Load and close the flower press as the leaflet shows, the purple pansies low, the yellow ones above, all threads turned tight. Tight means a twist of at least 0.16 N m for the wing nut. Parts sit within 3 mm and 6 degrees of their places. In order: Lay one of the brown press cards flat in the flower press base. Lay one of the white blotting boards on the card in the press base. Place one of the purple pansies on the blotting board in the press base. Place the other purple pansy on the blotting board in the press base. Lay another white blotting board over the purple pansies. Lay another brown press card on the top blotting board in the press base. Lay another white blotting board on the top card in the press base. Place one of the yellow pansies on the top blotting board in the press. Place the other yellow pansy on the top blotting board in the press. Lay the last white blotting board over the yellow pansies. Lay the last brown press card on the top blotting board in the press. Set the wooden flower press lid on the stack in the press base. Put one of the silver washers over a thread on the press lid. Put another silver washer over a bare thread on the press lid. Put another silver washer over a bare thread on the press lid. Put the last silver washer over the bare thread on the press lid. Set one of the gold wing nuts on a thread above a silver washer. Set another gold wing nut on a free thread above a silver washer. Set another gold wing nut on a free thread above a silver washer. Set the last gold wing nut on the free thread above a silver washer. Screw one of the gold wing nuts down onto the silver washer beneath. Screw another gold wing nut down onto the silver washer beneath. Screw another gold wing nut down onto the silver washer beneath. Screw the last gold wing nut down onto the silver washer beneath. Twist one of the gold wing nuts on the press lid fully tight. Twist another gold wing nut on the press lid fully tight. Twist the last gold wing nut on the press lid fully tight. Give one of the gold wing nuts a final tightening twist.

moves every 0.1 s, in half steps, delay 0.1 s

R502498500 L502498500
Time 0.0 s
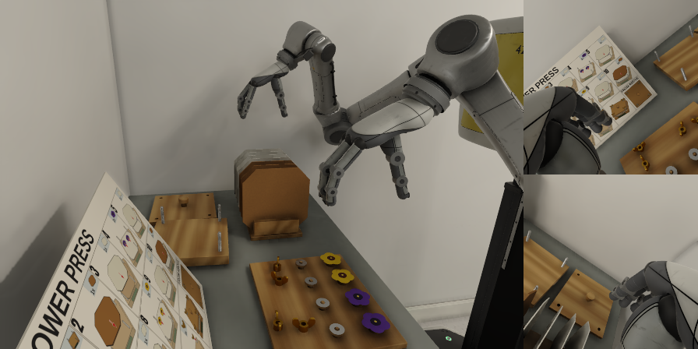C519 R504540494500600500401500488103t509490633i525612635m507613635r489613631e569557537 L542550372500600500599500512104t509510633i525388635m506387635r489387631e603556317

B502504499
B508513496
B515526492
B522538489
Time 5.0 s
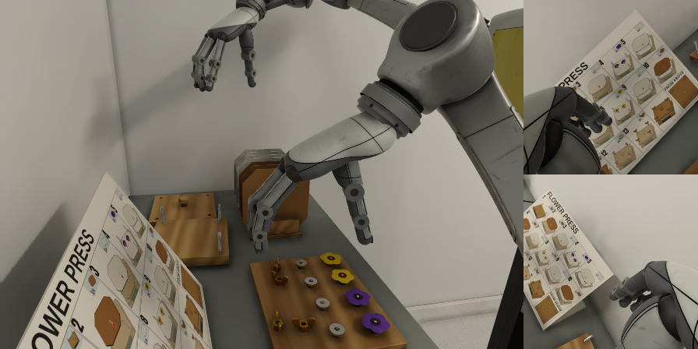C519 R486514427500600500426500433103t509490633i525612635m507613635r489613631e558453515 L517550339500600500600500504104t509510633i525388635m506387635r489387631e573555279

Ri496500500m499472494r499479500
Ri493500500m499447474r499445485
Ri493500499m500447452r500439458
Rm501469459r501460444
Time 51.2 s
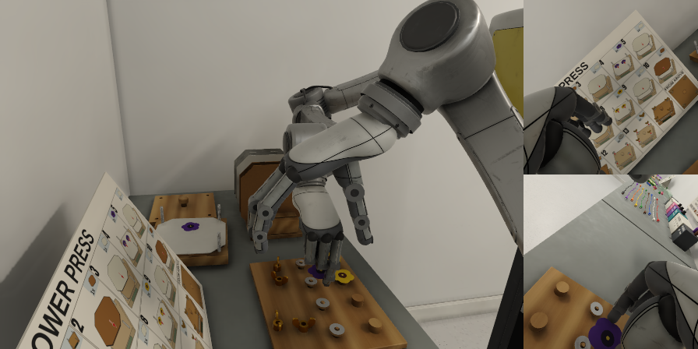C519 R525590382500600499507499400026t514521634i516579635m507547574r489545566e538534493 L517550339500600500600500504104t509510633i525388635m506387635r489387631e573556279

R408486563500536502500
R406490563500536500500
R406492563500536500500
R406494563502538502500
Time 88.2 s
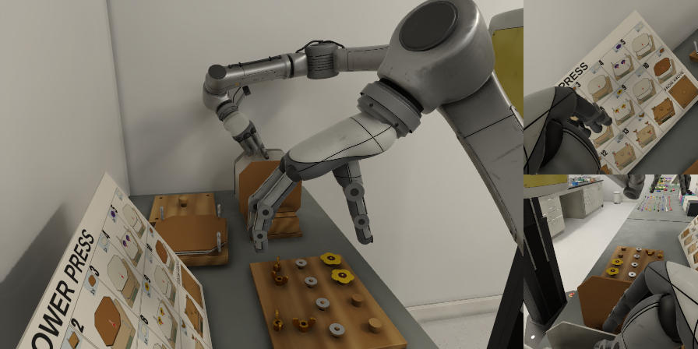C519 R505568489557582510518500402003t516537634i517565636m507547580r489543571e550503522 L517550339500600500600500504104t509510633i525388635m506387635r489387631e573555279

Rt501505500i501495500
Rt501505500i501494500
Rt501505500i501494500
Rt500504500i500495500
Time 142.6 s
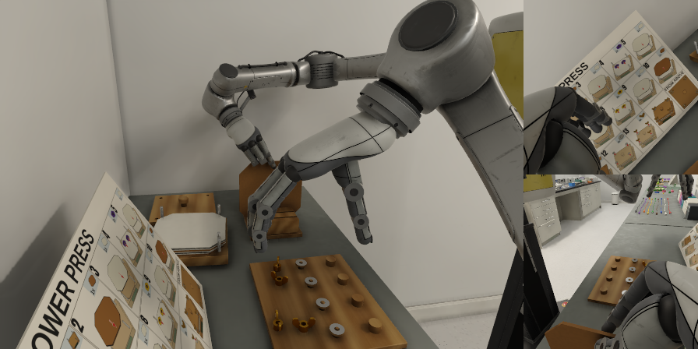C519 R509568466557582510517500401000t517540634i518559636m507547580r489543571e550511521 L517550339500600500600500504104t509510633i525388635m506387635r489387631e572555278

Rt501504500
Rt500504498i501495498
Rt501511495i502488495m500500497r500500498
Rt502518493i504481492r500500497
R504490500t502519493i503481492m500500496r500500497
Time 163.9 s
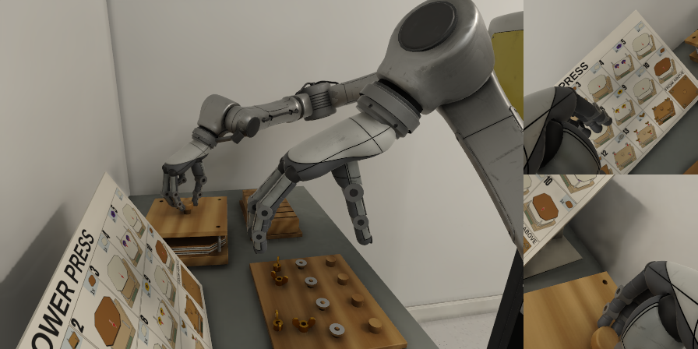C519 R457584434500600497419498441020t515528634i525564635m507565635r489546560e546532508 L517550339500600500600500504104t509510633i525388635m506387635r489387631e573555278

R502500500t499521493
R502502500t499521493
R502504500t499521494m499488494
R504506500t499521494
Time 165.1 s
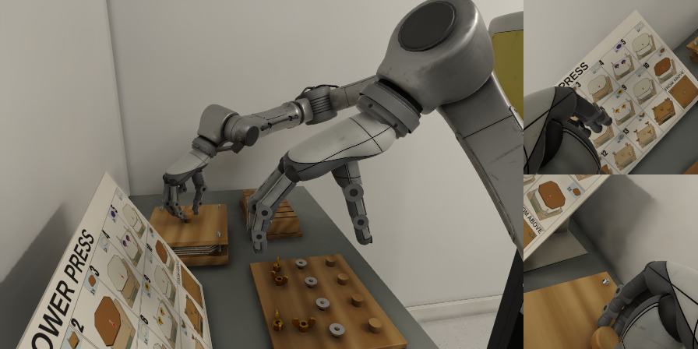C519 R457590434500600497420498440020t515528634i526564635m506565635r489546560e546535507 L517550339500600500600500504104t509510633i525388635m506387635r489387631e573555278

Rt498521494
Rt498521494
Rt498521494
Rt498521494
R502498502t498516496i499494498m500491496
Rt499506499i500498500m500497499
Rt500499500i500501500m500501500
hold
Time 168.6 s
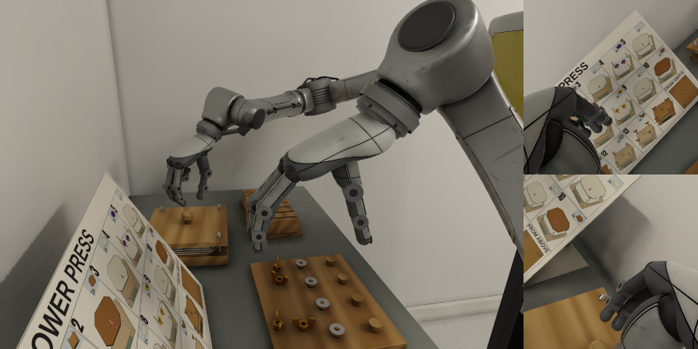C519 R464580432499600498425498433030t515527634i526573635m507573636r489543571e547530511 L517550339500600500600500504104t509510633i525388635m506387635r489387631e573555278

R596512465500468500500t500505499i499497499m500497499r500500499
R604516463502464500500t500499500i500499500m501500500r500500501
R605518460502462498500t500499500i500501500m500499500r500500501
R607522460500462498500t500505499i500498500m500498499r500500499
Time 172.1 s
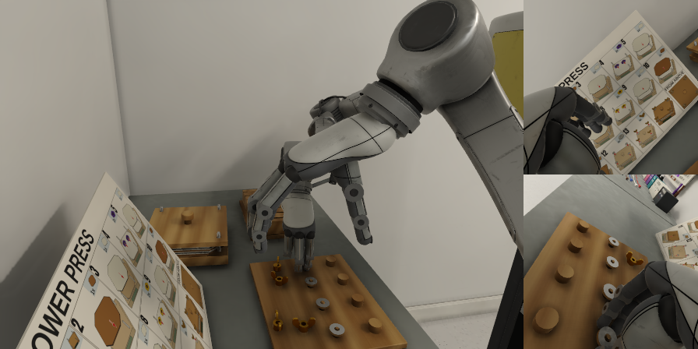C519 R525607409500600500492500400017t516532634i526565635m507568635r489543571e558544515 L517550339500600500600500504104t509510633i525388635m506387635r489387631e573555278

R500496500t501512497r500500497
R500484500t501511497i499494498m499494498r500500497
R498470500500502500500t501511498r500500497
R478458506500508500500t501511498r500500497
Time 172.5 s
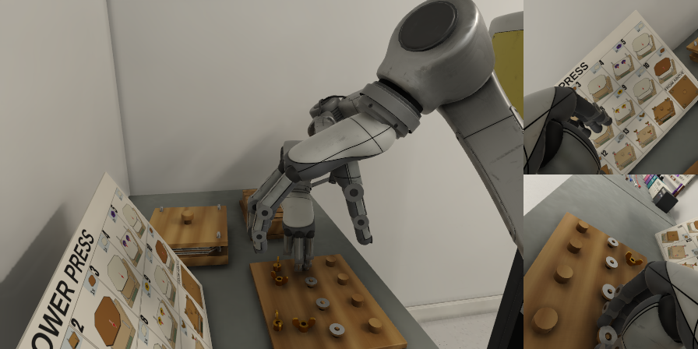C519 R525605409500600500491500400016t516534634i526565635m507568635r489543567e557543515 L517550339500600500600500504104t509510633i525388635m506387635r489387631e573555278

R457452509500516500500t501511497r500501497
R433452513500524500500t501511497r500501497
R417456516500528500500t501511497r500501497
R407458519500530500500t501511497
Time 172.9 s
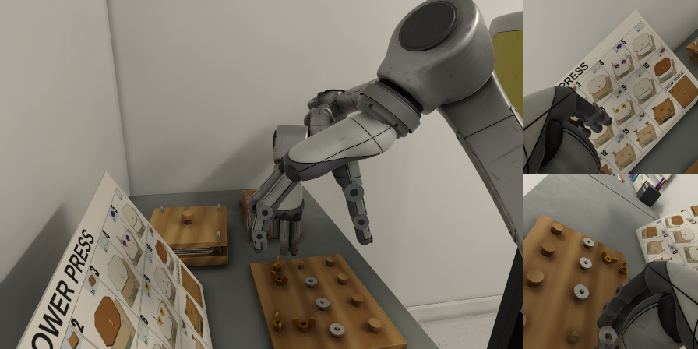C519 R514596411500600500478500402016t516534634i526565635m506567635r489544563e554538515 L517550339500600500600500504104t509510633i525388635m506387635r489387631e573555278

R407462519500530500500t501511497r500501498
R407464519502532500500t501511497
R409468518502532502500t501511497r500502499
R417474516500528502500t500511497
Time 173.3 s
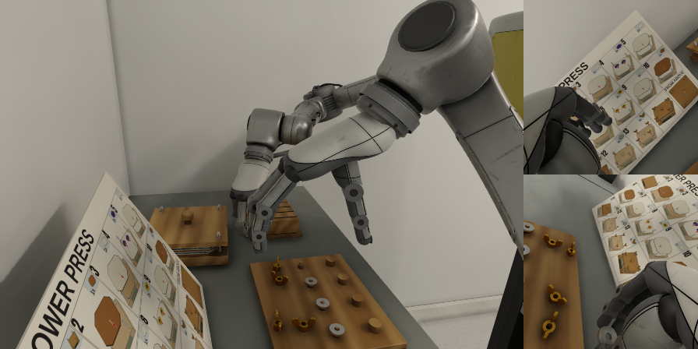C519 R494588415501600500457501410016t516534634i526565635m506567635r489546560e549534512 L517550339500600500600500504104t509510633i525388635m506387635r489387631e573555278

R429480515500522502500t500511497
R449488512500516502500t500511497
R466492506500512502500t500511497
R486496503t500511497
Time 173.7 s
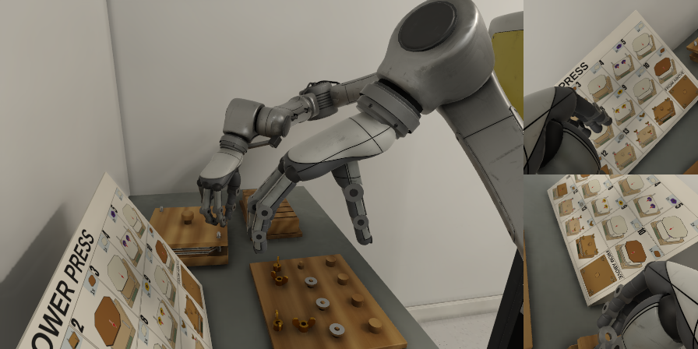C519 R480585418501600500444500417016t516534634i526565635m506567635r489547560e546533509 L516550339500600500600500504104t509510633i525388635m506387635r489387631e573555278

Rt500511497
R502498502t500511497
Rt500511497
Rt500511497
Rt500511497
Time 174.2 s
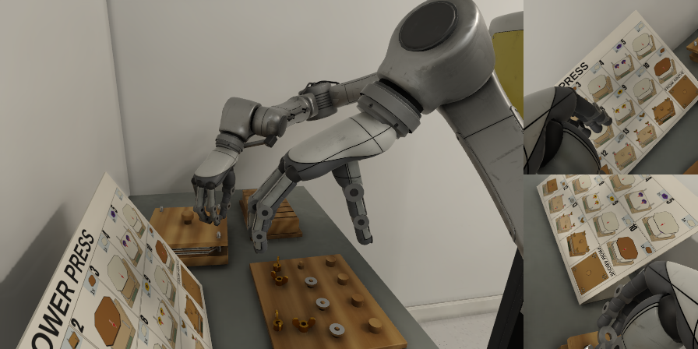C519 R478585418500600500443500418016t516534634i526565635m506567635r489547560e546533509 L517550339500600500600500504104t509510633i525388635m506387635r489387631e573555278

R502504500t500511497
R504514500t500511497
R506526500t500511497
R506534502t500511497
R504532502t500511497
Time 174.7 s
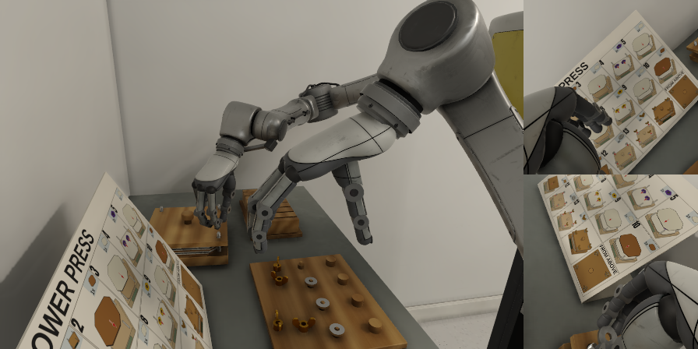C519 R479589418500600500443500418016t516534634i526565635m506567635r489547560e547536508 L517550339500600500600500504104t509510633i525388635m506387635r489387631e573555278

R504524500t500511497
R504516500t500511497
R502510500t500511497
R502506500t500511497
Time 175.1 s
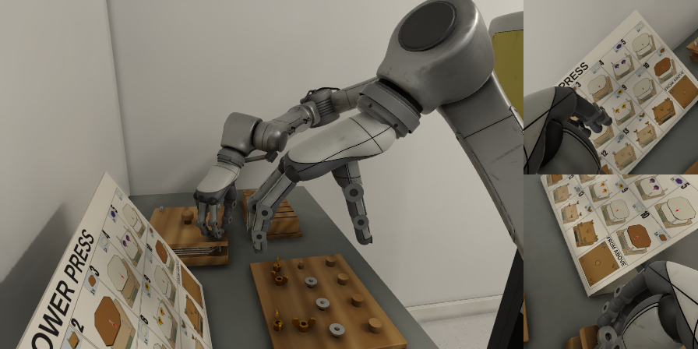C519 R479594418500600500443500418016t516534634i526565635m506567635r489547560e548538508 L517550339500600500600500504104t509510633i525388635m506387635r489387631e573555278

Rt500511497
Rt500511497
Rt500511497
Rt499511497
Rt500506498i499497499m500497499
Rt500501500i500499500m500499500
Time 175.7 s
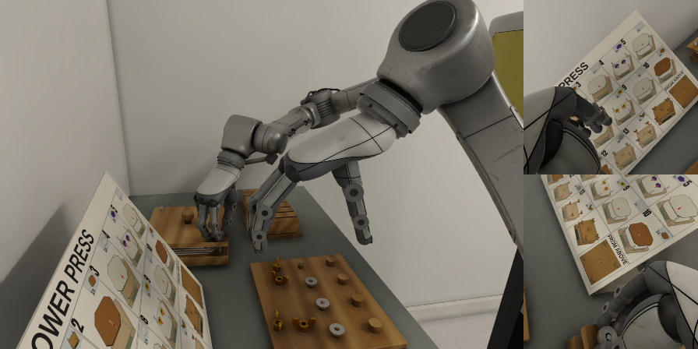C519 R479594418500600500443500418016t516533634i526565635m506567635r489547560e548538507 L517550339500600500600500504104t509510633i525388635m506387635r489387631e573555278

Rt500499500i500501500m500501500
Ri500501500
Ri500501500m500502500
Rt500499500i500502500m500502500
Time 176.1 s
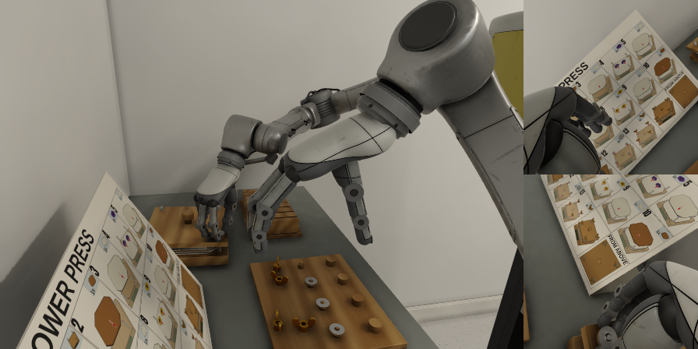C519 R479594418500600500443500418019t515532634i526566635m506569635r489547560e548538507 L517550339500600500600500504104t509510633i525388635m506387635r489387631e573555278

Rt499496500i500506500m500506500
Rt499495500i500508500m500506500r500498505
Ri500505500m500504500
Rm501501500r500499506
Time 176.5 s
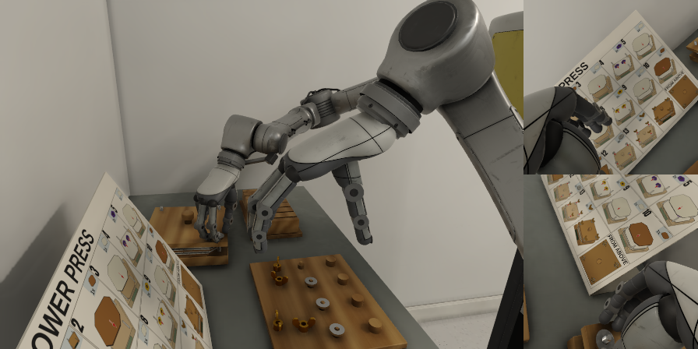C519 R479594418500600500443500418029t515528634i526573635m506574635r489545564e548538507 L517550339500600500600500504104t509510633i525388635m506387635r489387631e573555278

Ri500499500r500499506
R502496500t500499499r500499505
R502490500r500499503
R502484502t500501500r500499502
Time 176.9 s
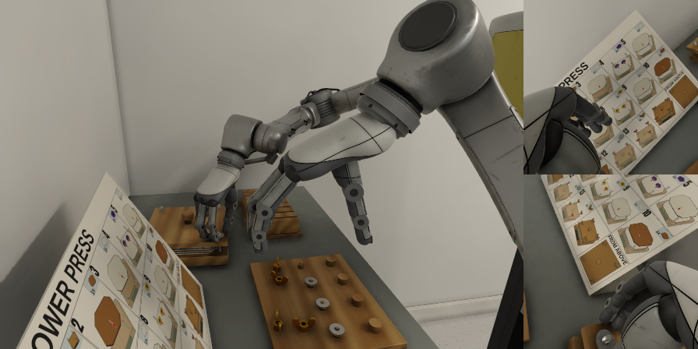C519 R479594418500600500443500418030t515527634i526572635m507574635r489544570e548538508 L517550339500600500600500504104t509510633i525388635m506387635r489387631e573555278

R502474502t500502500i499499500m500499500
R502464500t500507499i499497499m499497499r500500499
R517464491500496500500t500501500i500501500m500499500r500501500
R545476479500486500500t500502500i500499500m500499500e496484504
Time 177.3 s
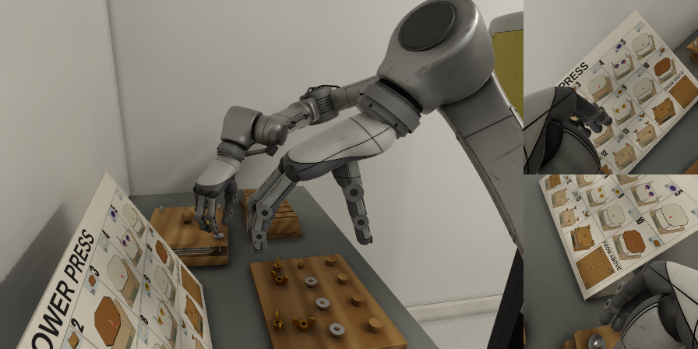C519 R480588417500600500444500417024t515531633i525571635m507572635r489544571e547535509 L517550339500600500600500504104t509510633i525388635m506387635r489387631e573555278

R570488465500478500500t500498501i500502501m500500501r500500501
R589494456500474500500
R603498449500472500500
R605500448500470498500
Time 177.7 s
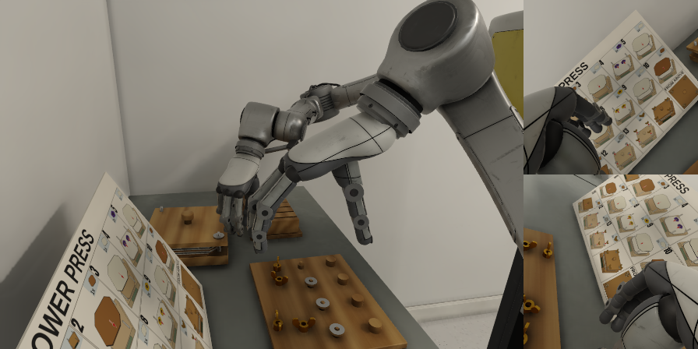C519 R497586409499600500459500409027t515529634i525572636m507572635r489544571e548535510 L517550339500600500600500504104t509510633i525388635m506387635r489387631e573555278

R604508446500470498500
R603516449500470498500
R595528453500472498500
R581538458500474498500
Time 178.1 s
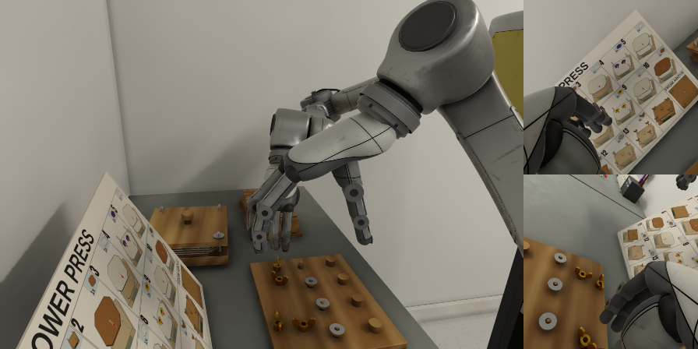C519 R518590398500600500479500402027t515529634i525573636m507572635r489544571e548540506 L517550339500600500600500504104t509510633i525388635m506387635r489387631e573555278

R564540469500478500500
R543530479498486500500
R525516488498492500500
hold
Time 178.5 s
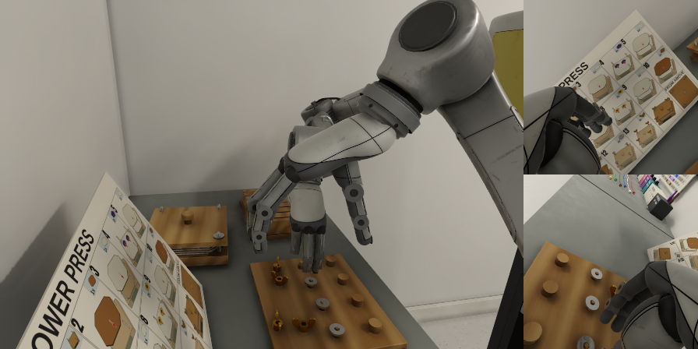C519 R528596393499600500491500400027t515529634i525573636m507572635r489544571e549545503 L517550339500600500600500504104t509510633i525388635m506387635r489387631e573555278

R504502502
hold
hold
hold
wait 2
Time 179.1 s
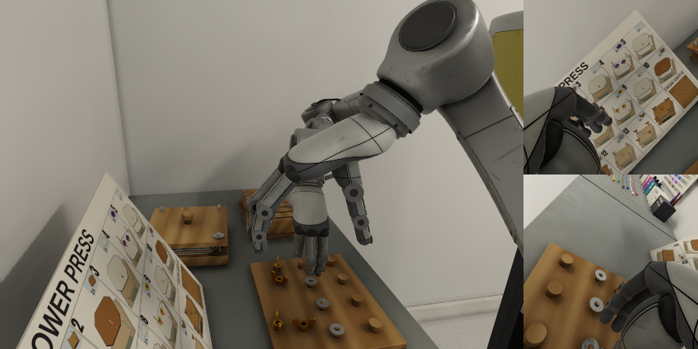C519 R528597393500600500491500400027t515529634i525573636m507572635r489544571e549545503 L517550339500600500600500504104t509510633i525388635m506387635r489387631e573555278

R500498502
hold
R502498502
hold
R502500500
R502512500
R504524500500500498500
R504534502
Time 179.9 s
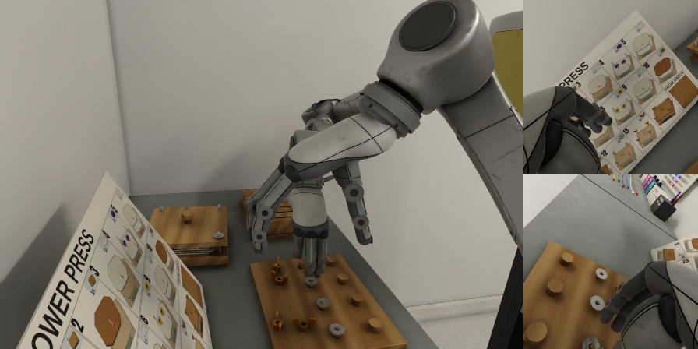C519 R528599393500600500491500400027t515529634i525573636m507572635r489544571e550547503 L517550339500600500600500504104t509510633i525388635m506387635r489387631e573555278

R502536500
R502534500
R502526500
R502514502
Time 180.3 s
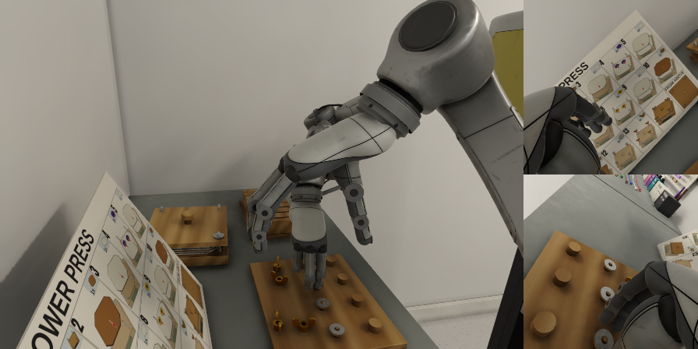C519 R528606393501600500491500400027t515529634i525573636m507572635r489544571e552550502 L517550339500600500600500504104t509510633i525388635m506387635r489387631e573555278

hold
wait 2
Rt501504500i500495500m500496500
R502498500t501505500i500494500m500495500
Rt501505500i500493500m500495500
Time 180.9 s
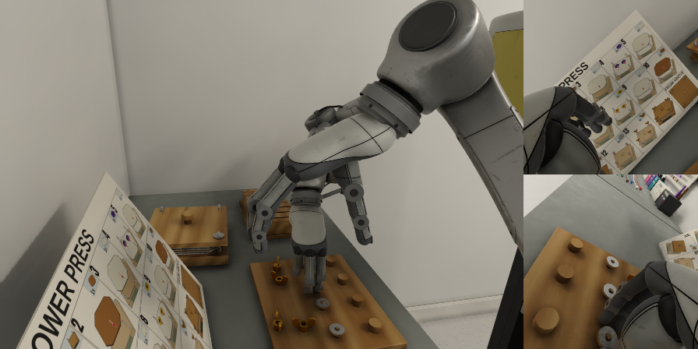C519 R528607393501600500491500400022t515531634i525570636m507570636r489544571e552551502 L517550339500600500600500504104t509510633i525388635m506387635r489387631e573555278

Rt500502500i500494500
Rt500499500i500493500m500500499
Rt500505499i500498499m500497499
Rt501511497i499498498m500496498r500500497
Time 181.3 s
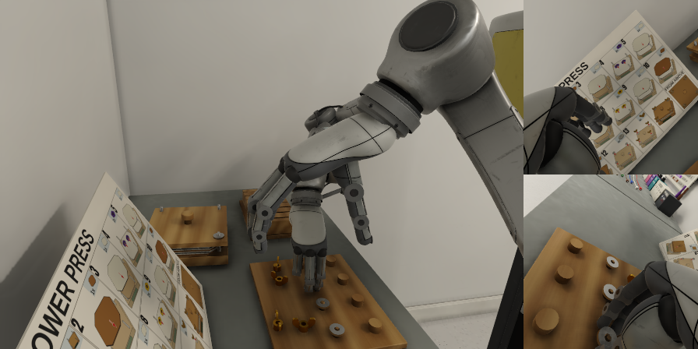C519 R528607393500600500491500400018t515531635i526564637m507568635r489544571e552551502 L517550339500600500600500504104t509510633i525388635m506387635r489387631e573555278

Rt501511497
R502490500t501509498i499497499r500500497
R502474502t501508498i500496499m500495499r500500497
R491462513t501508498r500500497
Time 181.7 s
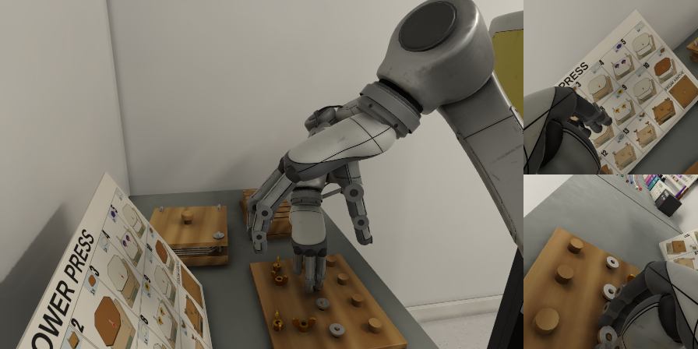C519 R528606393500600500491500400017t516534634i525565636m507568635r489544568e552550502 L517550339500600500600500504104t509510633i525388635m506387635r489387631e573555278

R472456534t501508498m500495498r500500497
R454458555
R441462570500502500500t501509498r500501497
R435466579500508500500t501509498i499496499
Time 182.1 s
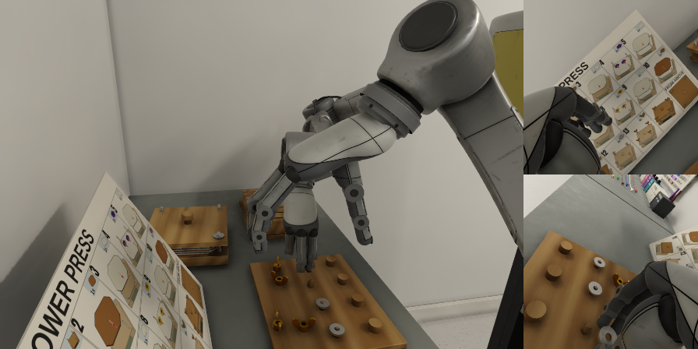C519 R521597401500600500491500400016t516534634i526565636m507568635r489544565e551539510 L517550339500600500600500504104t509510633i525388635m506387635r489387631e573555278

R434468581500516500500t501509498m499494498r500501497
R432472581502522500500t501509498
R433472579502530500500t501510497i499495498r500501498
R435476577500534500500t501510497
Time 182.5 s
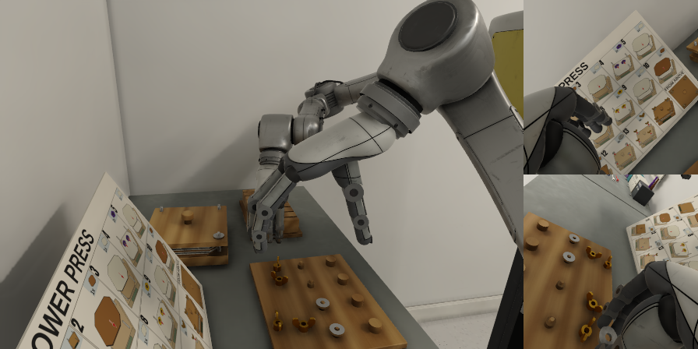C519 R507591418500600500479500402016t516533634i526565636m506567635r489545561e554530519 L517550339500600500600500504104t509510633i525388635m506387635r489387631e573555278

R437478575500536502500t501510497r499501499
R439480575502538502500t501511497e516478525
R439482573502538502500t501512497m500494498
R439484573500538502500t501511497
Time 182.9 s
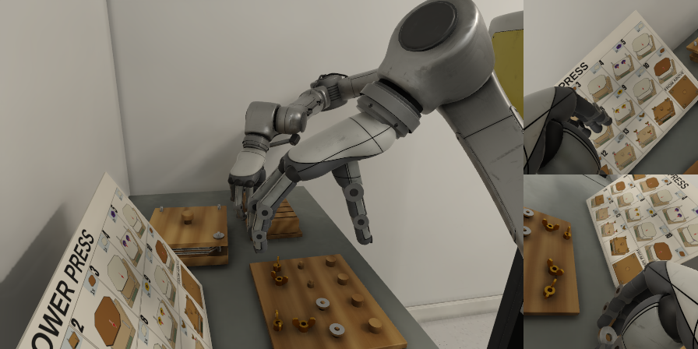C519 R493587434500600500453500412016t516534634i526564635m506567635r489546560e558525525 L517550339500600500600500504104t509510633i525388635m506387635r489387631e573555278

R441488572500538500500t501511497
R443492570500536500500
R448494562502532502500
R459496547502524502500
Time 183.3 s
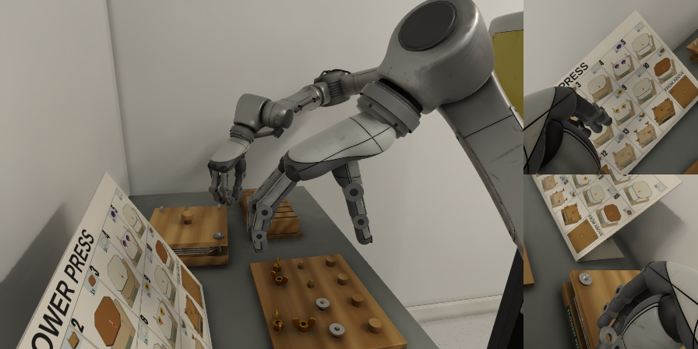C519 R480585449501600500432500427016t516534634i526565635m506568636r488546560e561524528 L517550339500600500600500504104t509510633i525388635m506387635r489387631e573555278

R472496532502518502500
R485496517500510502500
Rt501511497m500493497
R502498502t501511497
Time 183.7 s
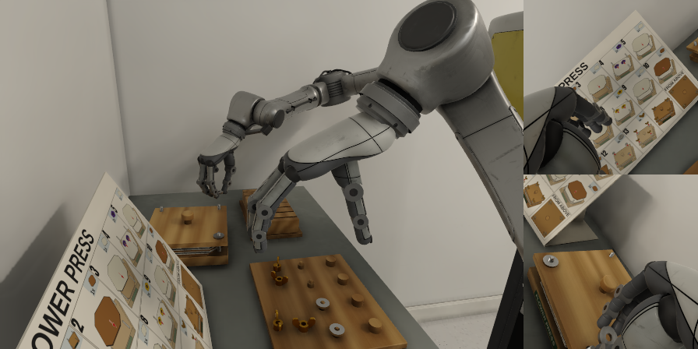C519 R474585455500600500424500435016t516534634i526565635m506568636r488546560e561524528 L517550339500600500600500504104t509510633i525388635m506387635r489387631e573555278

Rt501511497
Rt501511497
R502498498t501511497
Rt501511497
R502498496t501511497
Rt501511497
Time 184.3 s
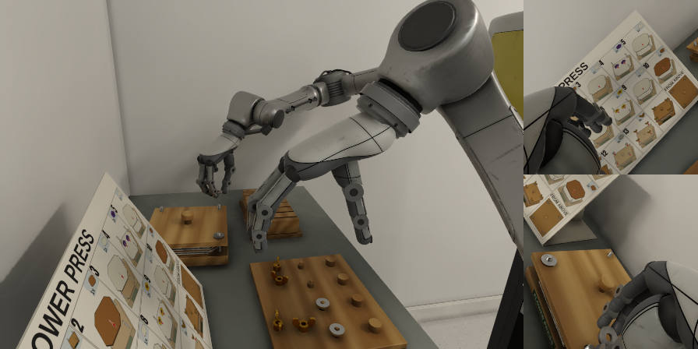C519 R474585455500600500424500435016t516534634i526564635m506567635r488546560e561525528 L517550339500600500600500504104t509510633i525388635m506387635r489387631e573555278

Rt501511497
Rt501511497
Rt501511497
R502500498t501511497
R504508500t501511497
R506520500t501511497
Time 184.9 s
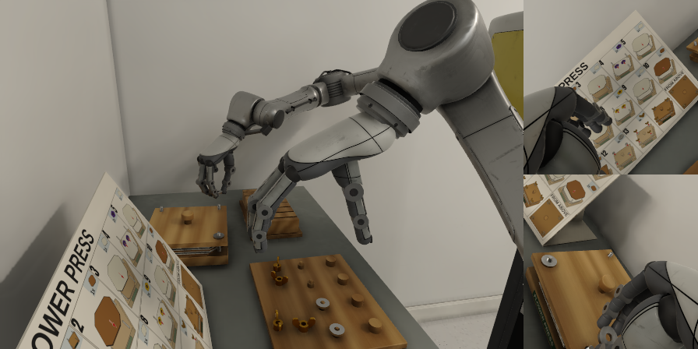C519 R474585455500600500424500435016t516534634i526564635m506567635r488546560e561525528 L517550339500600500600500504104t509510633i525388635m506387635r489387631e573555278

R506528500t501511497
R504532500t501511497
R504528502t501511497
R504520500t501511497
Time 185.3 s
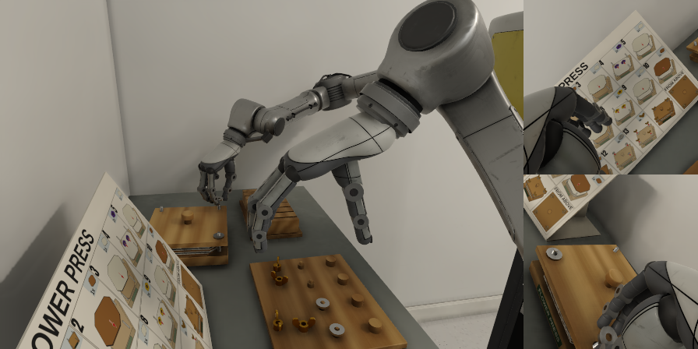C519 R475591455500600500424500435016t516534634i526564635m507567635r488546560e562529527 L517550339500600500600500504104t509510633i525388635m506387635r489387631e573555278

R502512498t501511497
R502506498t501511497
R502504500t500511497
Rt500511497i499496499
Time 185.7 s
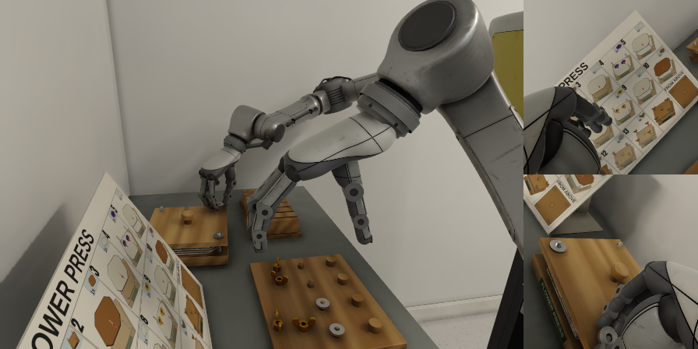C519 R475594455500600500424500435016t516534634i526564635m506567635r488546560e562530527 L517550339500600500600500504104t509510633i525388635m506387635r489387631e573555278

Rt500511497
Rt500511497
Rt500511497
Rt500511497m500493497
Rt500511497
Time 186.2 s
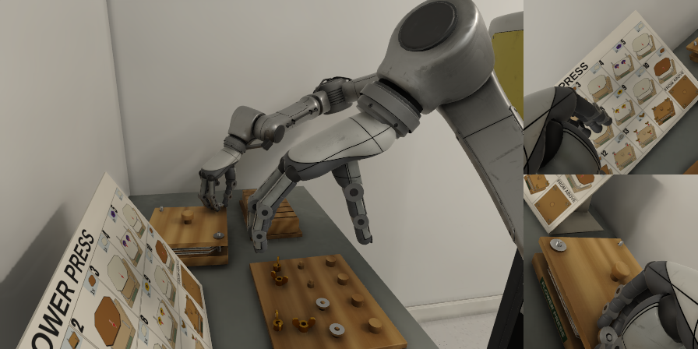C519 R475594455500600500424500435016t516534634i525564635m507567635r488546560e562530527 L517550339500600500600500504104t509510633i525388635m506387635r489387631e573555278

R502498502t500511497
Rt500511497
Rt500511497
Rt500511497
Rt500511497
Rt500506499i500498500m500496499
Rt500499500i500499500m500499500
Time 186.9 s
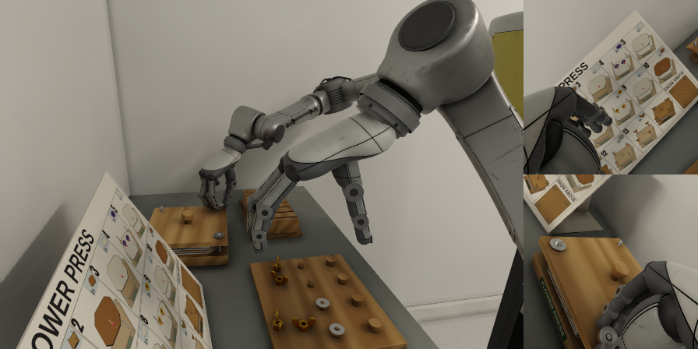C519 R475594455500600500424500435016t516533634i526565635m507567635r488546560e562530527 L517550339500600500600500504104t509510633i525388635m506387635r489387631e573555278

Ri500501500m500501500
hold
Rt500500499i500502500m500501500
Rt500499500i500502500m500501500
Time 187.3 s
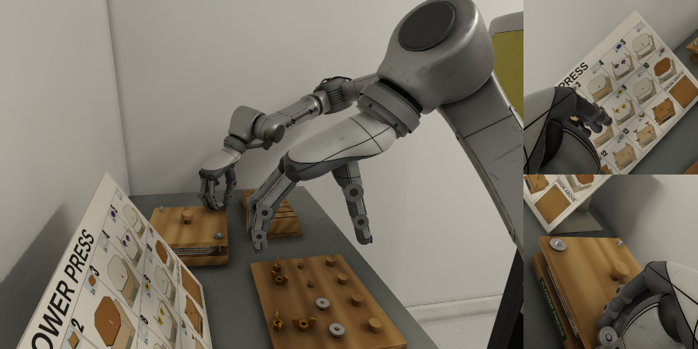C519 R475594455500600500424500435019t515532634i526566635m507569635r488546560e562530527 L517550339500600500600500504104t509510633i525388635m506387635r489387631e573555278

Rt499496500i500505500m500505500
Ri500506500
Rt500498500
Rm500501500
